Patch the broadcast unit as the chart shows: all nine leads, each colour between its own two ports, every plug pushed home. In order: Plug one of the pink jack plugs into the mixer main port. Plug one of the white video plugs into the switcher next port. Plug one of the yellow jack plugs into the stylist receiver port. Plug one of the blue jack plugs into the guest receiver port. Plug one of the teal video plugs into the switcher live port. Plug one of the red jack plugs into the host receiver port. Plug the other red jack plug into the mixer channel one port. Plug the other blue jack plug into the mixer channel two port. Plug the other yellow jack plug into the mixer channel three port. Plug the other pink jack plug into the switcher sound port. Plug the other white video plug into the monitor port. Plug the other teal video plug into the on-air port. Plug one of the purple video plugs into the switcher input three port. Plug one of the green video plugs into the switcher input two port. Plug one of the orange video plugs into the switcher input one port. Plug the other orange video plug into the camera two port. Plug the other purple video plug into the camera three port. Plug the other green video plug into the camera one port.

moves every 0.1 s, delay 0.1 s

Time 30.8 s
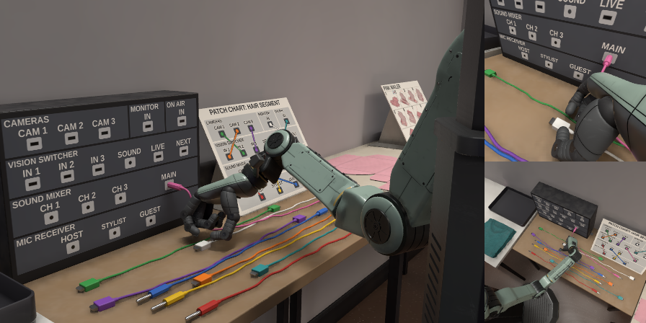C513 R479603505475588460411496546014t522533629i523579630m508553589r487548580e564569445

R500512498t500502500i500499501
R500507499t500505500i501495500
R500504500i500495500
Ri500495500
Rt499498500
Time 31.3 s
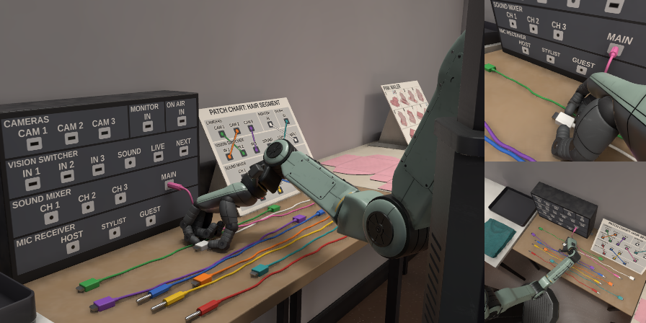C513 R479606505475588460411496546008t524537629i524576631m508553589r487548580e565570444

R500504499t499502498i501495497m500500499r500500499
R500504499t500509496i502489495m500500496r500500496
Rt500514495i503486493
R500502500m500500496r500500496
Ri502487494m500500496r500500497
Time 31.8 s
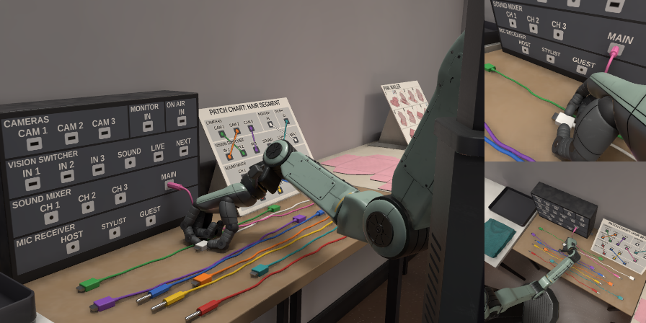C513 R479606505475588460412496546006t523538627i524573630m508553586r487548576e565570444

Ri502486494m500500496r500500497
Rt500514494m500500496r500501497
Rm500500496r500501497
R500501500t501517493i503483491r500501497
R501492500t501519491i503481489m500500497r500501497
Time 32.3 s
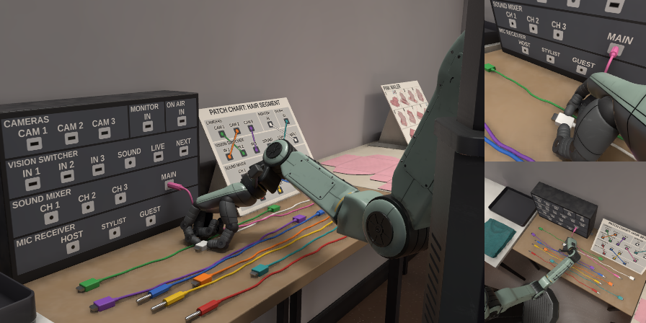C513 R479606505475588460412496547006t523538628i525573631m508553579r487549571e565570444

R501480500500501500500i503480489m500501497r500501497
R503471501500507500500t502516493i501483491
R506468500500512499500t502512495i498487493m500501498r500501498
R507471501500515499500t503514494i500485492r500502499
R506476503500517500500t503517492i503483490
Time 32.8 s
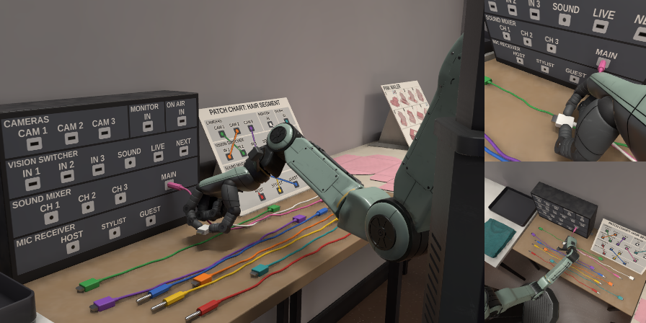C513 R480593505471589464419496558006t521538628i524573631m508554575r487551567e566571441

R504479505500517500500t503519491i504481489
R504481505500517499500t504521490i504479488
R504482506500517499500r500499500
R503484507500517499500i504479487
R502485507500517499500m500500501
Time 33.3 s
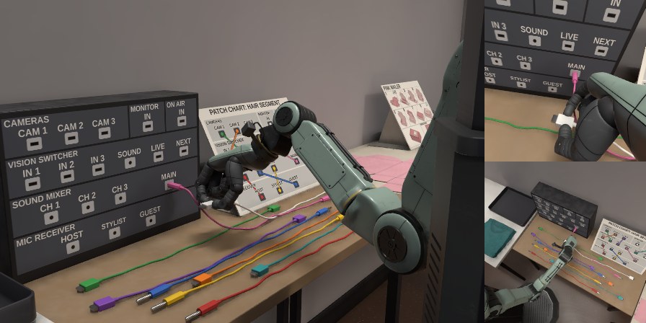C513 R482583508462589474440497580006t521538628i525572632m508554575r487552567e568573437

R502485507500517500500
R501486508500517500500
R500487509500518500500
R500487509500518500500
R500487509500517499500
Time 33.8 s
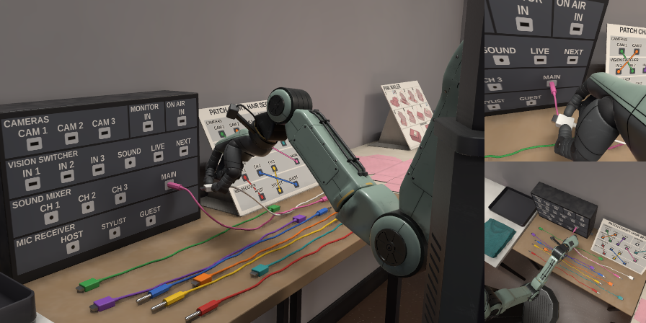C513 R483574514455589490474498596006t521538628i524572632m508554576r487551567e564573435

R499487510500517499500
R498488511500517500500
R497489510500517500500
R496489511500517500500
R496490512500517500500
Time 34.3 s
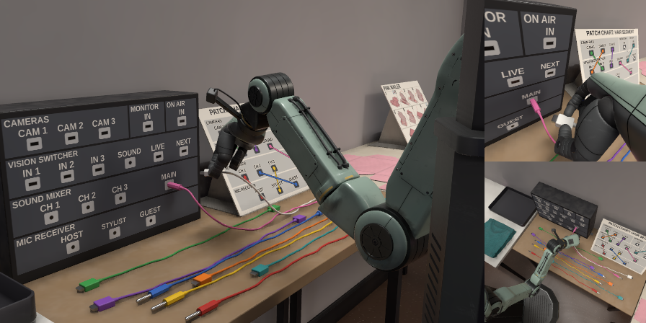C513 R482568520454589503504498600006t521538628i524572632m508554576r487551567e559571437

R496491513500518500500
R495491513501518500500
R493492514501517500500
R490493516501517500500
R488494518500516500500
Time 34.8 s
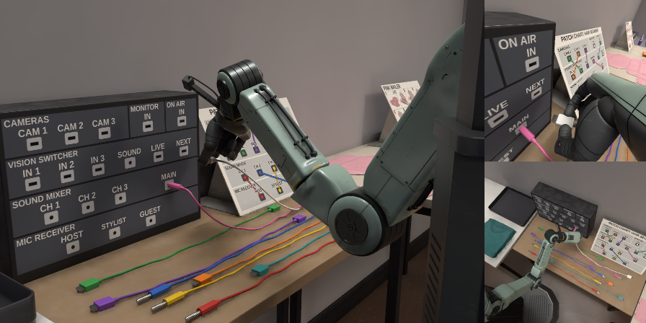C513 R479563529457588521540498592006t521538628i524572632m508554576r487551567e546564442

R485497518500512500500
R485500516501508499500
R491501509501504500500
R497500502
Rt504519491i504481489
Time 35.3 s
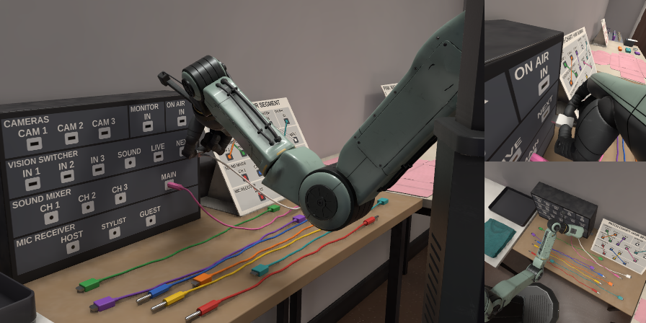C513 R473562537461588528555498584006t521538628i524572632m508554576r487551567e538558446

Rt503515493i503484491m500500499r500501499
Rt502511496i502489494m500501498
Rt502510496m500500499
R498500501500503500500
R497499502499507500500r500500501
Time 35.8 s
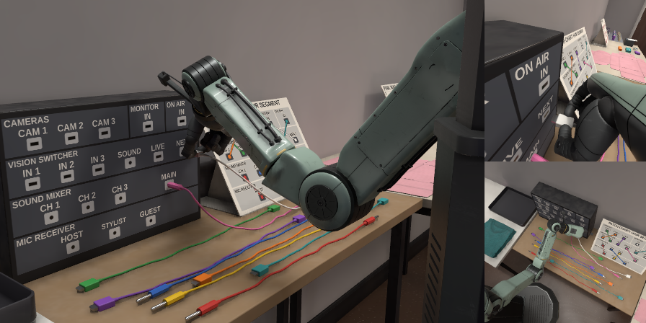C513 R473562537461588528555497583006t521538629i524572632m508554575r487552566e538558446

R497499501499507499500
R498500501499506499500
R498500501500504500500
R500499500
hold
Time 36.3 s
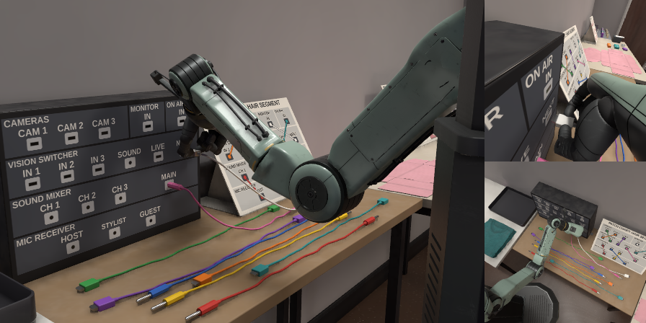C513 R471562538465588532564498577006t521538628i524572632m508554575r487552567e534555448

hold
hold
R498500501
R496500503500501500500
R495499503
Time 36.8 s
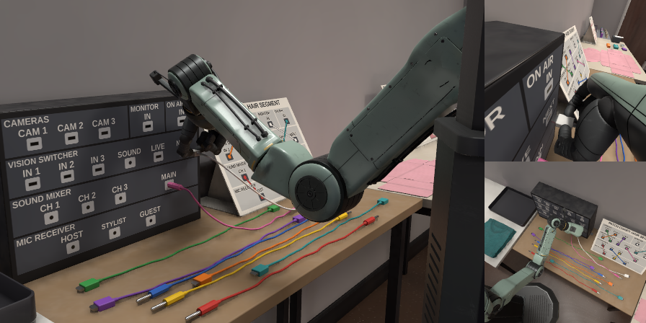C513 R471562538465588532564498577006t521538628i524572632m508554575r487552567e534555448

R496499503
R497500502500501500500
R497500502
R497500502500501500500t502511496i502488494m500500501r500499500
R497500502500502500500t503513494i503486492
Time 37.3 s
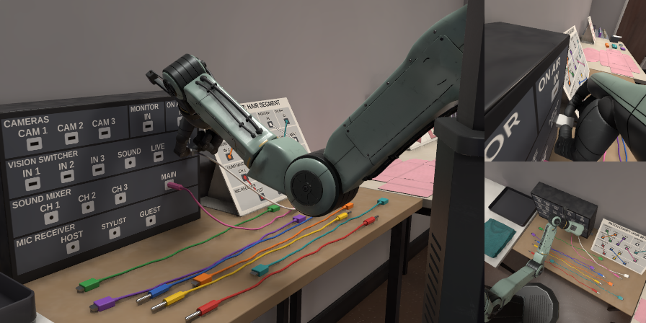C513 R469561540466588532566498575006t520538628i524572632m508554575r487552567e532553449

R495500502t503515494i503484491
R494500502500501500500t504517493i504483490
R494500503500501500500t504519491i504481488
R494500503500501500500t505520491i504479487
R493500503500501500500
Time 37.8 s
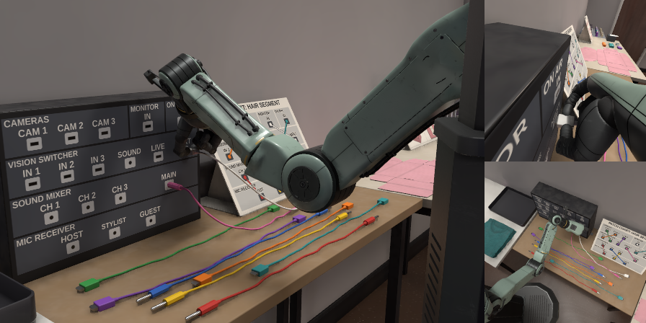C513 R469561540467588533568498573005t518539627i525573632m508554576r487552567e531552450

R493501503t507519491
R493502503500501500500
R494502503
hold
hold
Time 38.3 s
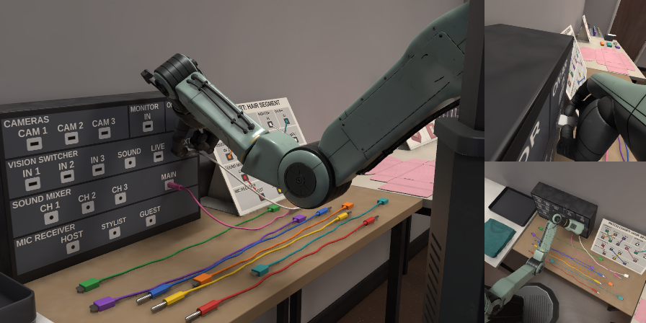C513 R467561541467588534569498572005t518539628i524573632m508554576r487552567e530550450

R497500501500500500500t503510496i502488494
R499499500t499500500i500499500
R501500500t500499500i500501500
Rt500499500
Rt500499500i500501500
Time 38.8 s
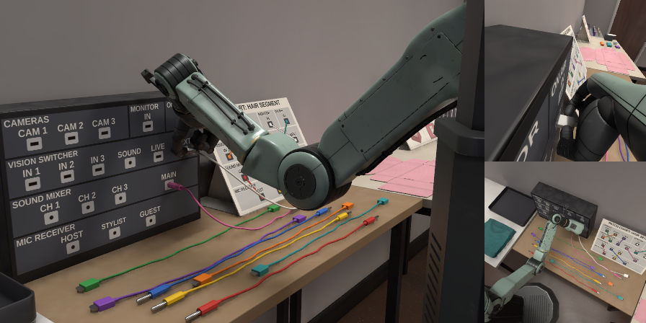C513 R468561541467588534569498572008t518538628i523575632m508554576r487552567e530551450

R501499500t500499500
R504493497t500495500i499505499m500500501r500500501
R508486494t502497500i500503499m500499504r500499504
R511485487500497501500i500502499m500499506r500498505
R512489479500493500500t503501500i500499499m500499508r500498507
R509496471500488500500t502502500m500500507r500499506
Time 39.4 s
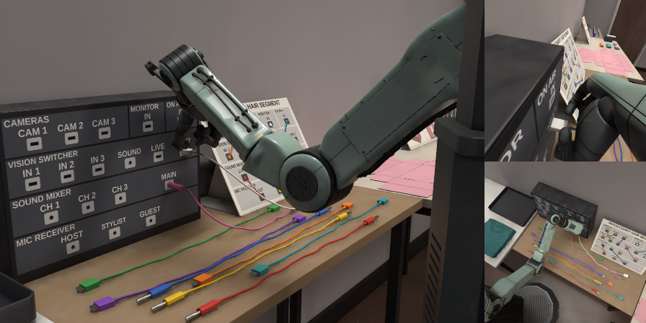C513 R471556536465588533567498574012t519534628i523579631m508553581r487550571e533554447

R506504467500484500500t502501500m500500506r500499506
R504509465500482499500m500500504r500499504
R502511466500482499500m500500503
R500513467499482500500r500500502
R500515467499481500500r500500501
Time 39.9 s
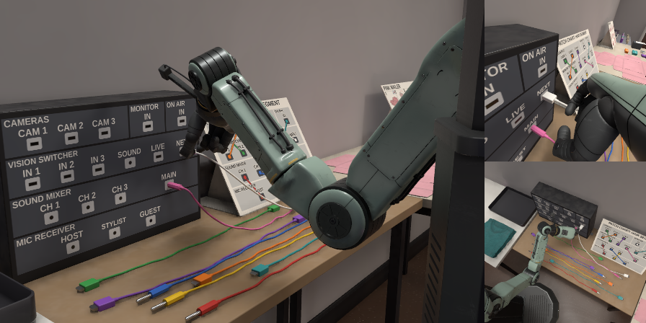C513 R474558519458588523544497590011t522535628i523578631m508553588r487548579e543564438

R500516468500481500500i500499500
R501517468500482500500
R500517468499482501500
R499518468499482501500
R499519468500481500500
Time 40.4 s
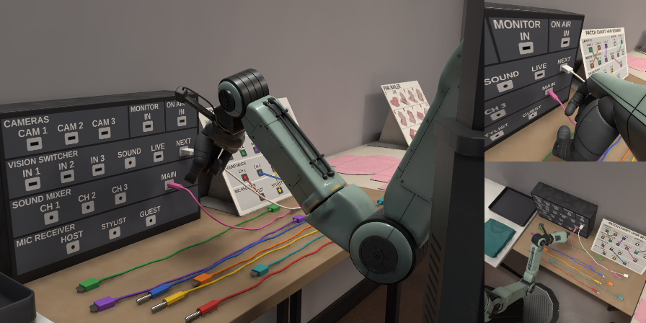C513 R473568498453588505506498600010t522535628i523577631m508553589r487548580e560574425

R500519469500481500500
R500520469500482500500
R500521469500482501500
R500522469500481501500
R500523469500482500500
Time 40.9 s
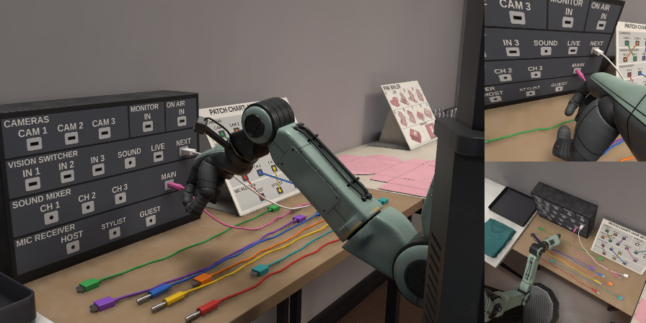C513 R473580480454588489470497595010t522535628i523577631m508553589r487548580e574578416

R499526469499482500500
R499528471499483501500
R500527478500487501500
R500524486500491501500
R500515494
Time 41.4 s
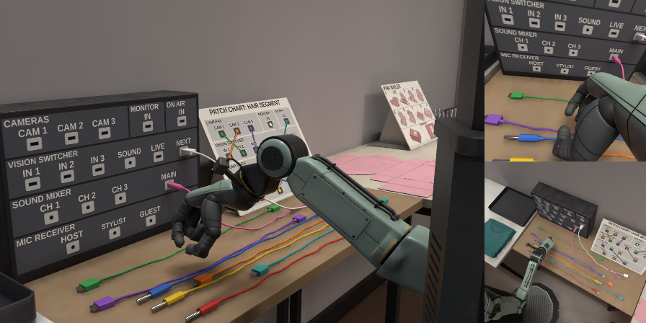C513 R473593465459588477445496583010t522535628i523577631m508553589r487548580e582579410

hold
hold
hold
R494508494
R488516490500501500500
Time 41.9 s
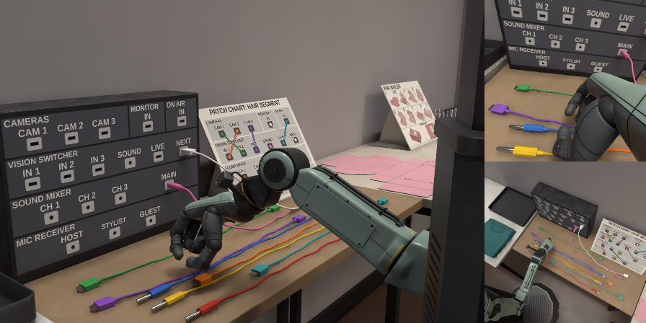C513 R472598462459588475442496581010t522535628i523577631m508553589r487548580e584579409

R490518491
R494516496500501500500
R496513501
R495509504
R492505506
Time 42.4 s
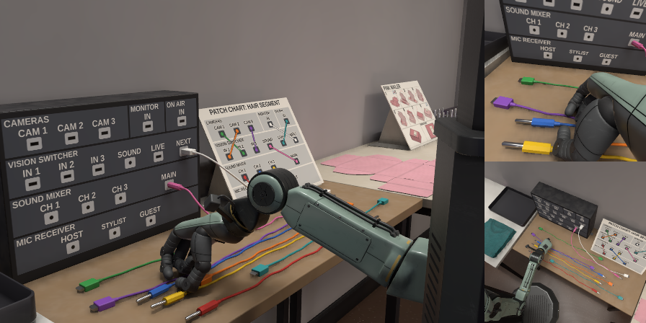C513 R468605460459588476443496582010t522535628i523577631m508553589r487548580e584579409

R490502508
R489502509t501501501i500502501
R489501509t500499501i499504501
R493498506t500499501i499505501
R497495503500499500500t500498500i499505501
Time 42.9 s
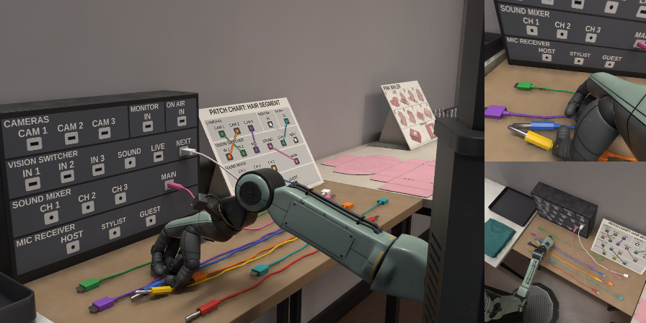C513 R463606465459588475443496582011t522535629i523577630m508553589r487548580e579579412

R498492500500496500500i499503501
R497489499500492500500i500499500
R496486498500488500500
R495486498500486500500
R496489498500488500500t500501500
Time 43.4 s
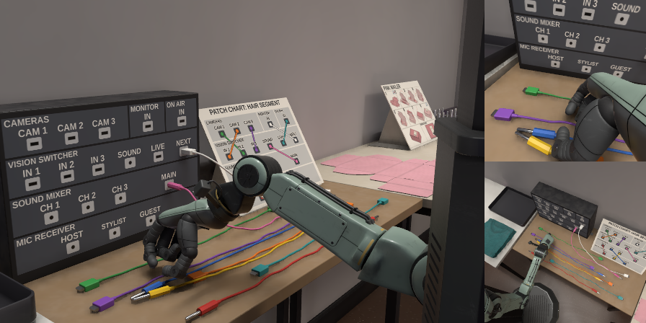C513 R461600464463588470431496573014t522533629i523579631m508553589r487548580e575578415

R497491499500491500500
R498495500500495500500
hold
hold
R509503493501505499500t500501500i500498500
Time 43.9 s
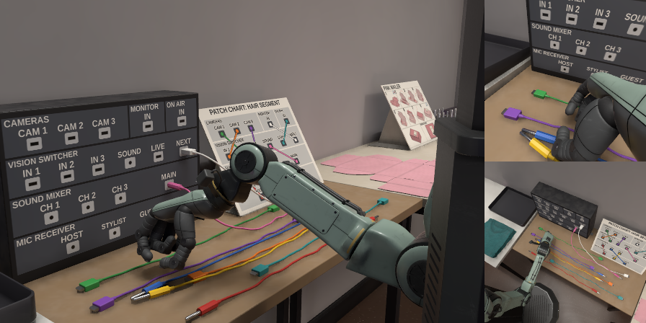C513 R460597463467588466424496564013t522534629i523579631m508553589r487548580e571577419

R517506486502510497500t500504500i501495500
R520507484503513497500t500504498i501495498m500500499r500500499
R519507485503512498500t500500499i500499500m500500501r500500501
R513511490502508498500t500501500i500499500r500500501
R507515495t500504498i501494498m500500499r500500499
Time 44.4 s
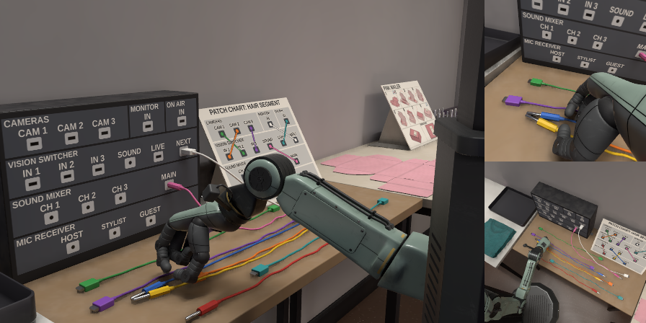C513 R470602457465591477438496578008t522537628i524575630m508553590r487548580e583579409

R505513495t500499500i500499500m499500500r500500499
R507508493500497500500t499500500i500499500
R509503491500495500500i499503502m500500501r500500501
R510501490500494500500t500501501
R511501490500494500500
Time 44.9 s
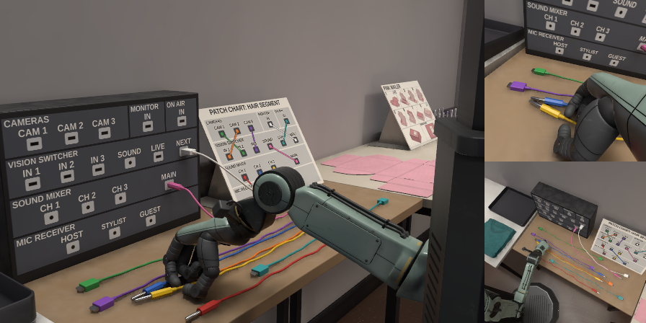C513 R473605453467591476434496575006t522538628i524573630m508553590r487548580e587579407

R510500491500495500500t501499501i500502500
R505494495499497500500t500497500i500504499
R499488500498498501500i500503500
R497482501496499503500
R497481501495499504500
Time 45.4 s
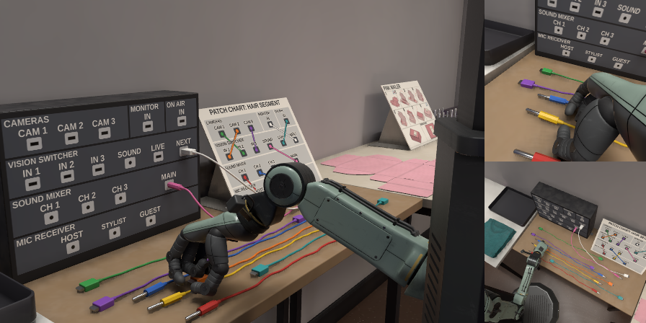C513 R476600450467590471429496570010t522536628i524578631m508553590r487548580e589579406

R498488501
R499495500499500501500
R500499500
hold
R499501499
R494507495501500499500t500501500i500499499
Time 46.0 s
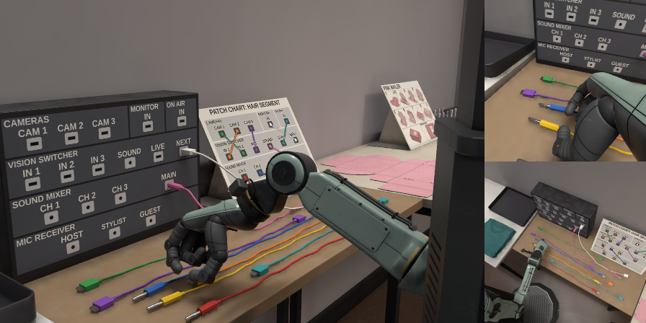C513 R475597450465588469429496570010t522535628i524578631m508553590r487548580e588579406

R490512491502500498500
R490514491i500499500
R493514493501501499500
R497514497
R500512499i500498500
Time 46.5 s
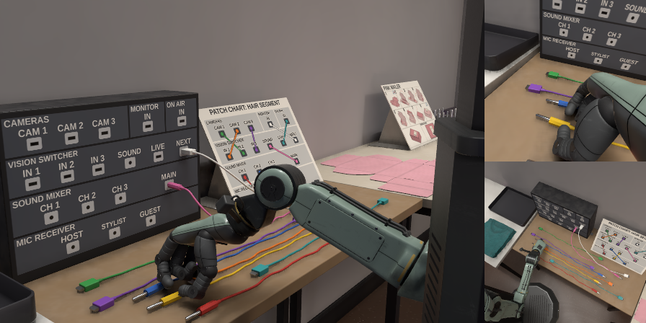C513 R471604446467590471429497571009t522536628i524577631m508553590r487548580e588579407

R500508500t500504500i500495500
R500504500
Ri501495500
Ri500495500
Rt499501501i501495500
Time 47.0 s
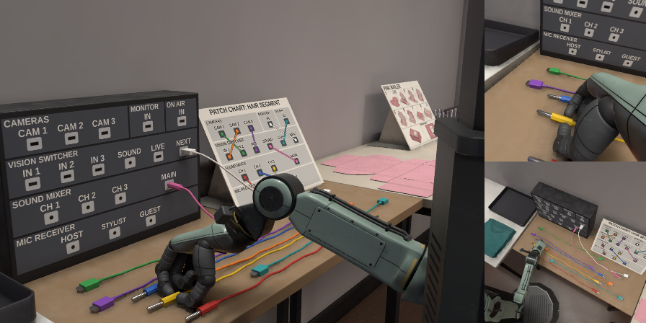C513 R471606446466590471429496571003t523540628i524571631m508553590r487548580e588579406

Rt499497501i500499500
Rt500502499i501496497m500500498r500500498
Rt500506497i501492495m500499496r500500496
Rt500510496i502489494
R500502500i502491495m500500496r500500496
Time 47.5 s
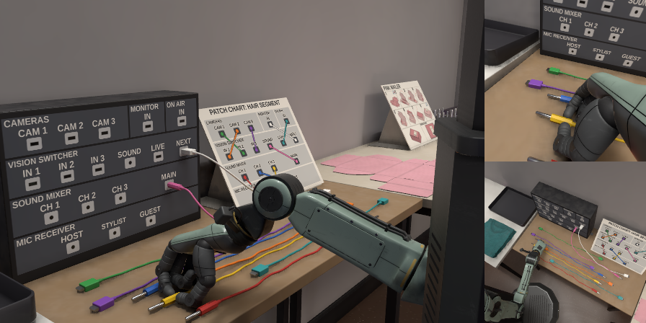C513 R471607446467590471429497571000t523540627i525567630m508552587r487548577e588579406

Rt500511496i502490495m500500496r500500497
Rt500512496m500500496r500500497
Ri502489495m500500496r500501497
R500502500m500500496r500501497
R500500500
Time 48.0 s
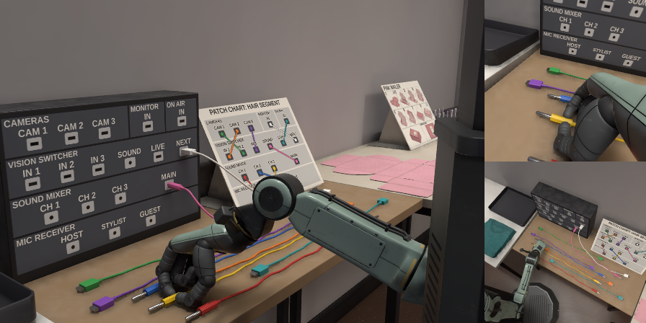C513 R471606446466590471429497571000t523541628i525567630m508552581r487549572e588579406

R500490501m500500497r500501497
R499479502500502500500
R496477508500508500500t501508496i501492496m500501498r500501497
R492481514499514499500t501507497i500494497m500501498r500501498
R490487517499517499500t502508496i501493496m500501498r500502499
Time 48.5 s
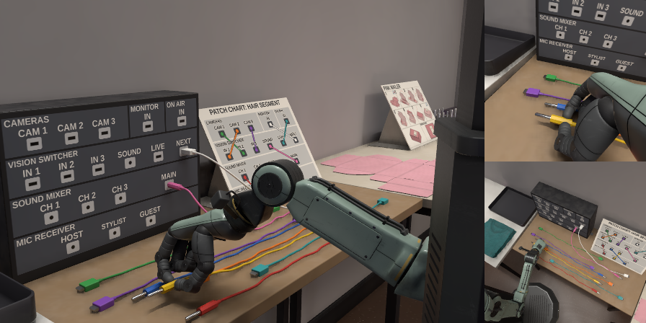C513 R470599449464590474436497577000t522541628i525567631m508553577r486551568e584579408

R490492519500518499500t501509495i501491495m500501499
R491495518500519499500t502511495i502490495
R491496517500519499500t501512494i502489494
R491497516500518500500
R491498517500518500500t501513494i502488494
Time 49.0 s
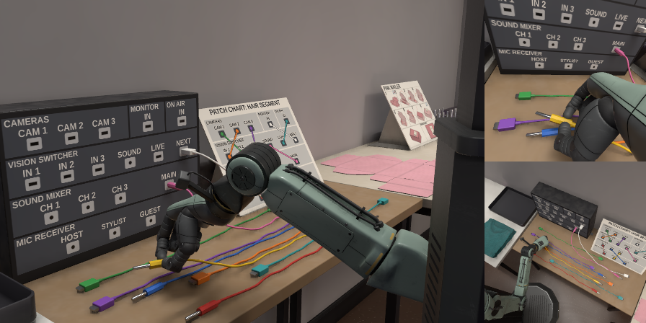C513 R464595460458590486467499594000t523541628i525567631m508554575r486552567e575578412

R492498517500519499500t502513494
R492498516500519499500
R492499515500519500500
R492500516500518500500
R492500516500518499500
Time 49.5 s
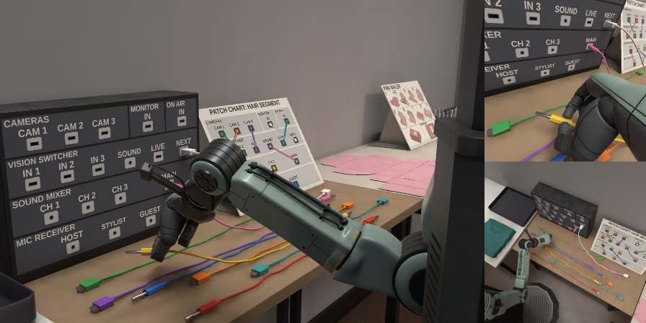C513 R459594470456590502503500600000t523541628i525567631m508554575r486552567e562576415

R492500515500519499500
R492500515500519500500
R492501515500518500500
R491502516500518499500
R491502517500519499500
